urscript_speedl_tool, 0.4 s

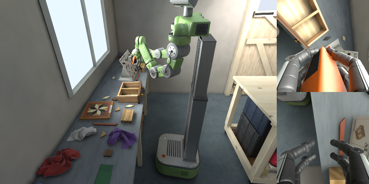R 27 782 1847, 5 100 -1, -98 5 18, 36, tips 19 -26 147, 18 26 147, -18 26 147, -18 -26 146. L -62 562 1516, -26 88 40, -72 -45 53, 15, tips 20 14 144, 18 -17 145, -18 -19 145, -18 18 145. Base. Camera 1729, -2 51 86, 100 5 0

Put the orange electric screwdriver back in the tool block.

speedl(in_tool([0.000, 0.001, 0.000, 0.00, 0.00, 0.00]), a=5) # right
rq_move(182) # right
set_thumb([0.000, 0.000, 0.000]) # right
set_index([0.000, 0.000, 0.000]) # right
set_middle([0.000, 0.000, 0.000]) # right
set_ring([0.000, 0.000, 0.000]) # right
speedl(in_tool([0.001, 0.001, 0.001, 0.00, 0.00, 0.00]), a=5) # left
rq_move(253) # left
set_thumb([0.000, 0.000, 0.000]) # left
set_index([0.000, 0.000, 0.000]) # left
set_middle([0.000, 0.000, 0.000]) # left
set_ring([0.000, 0.000, 0.000]) # left
set_base([-0.082, -0.216, -0.083])
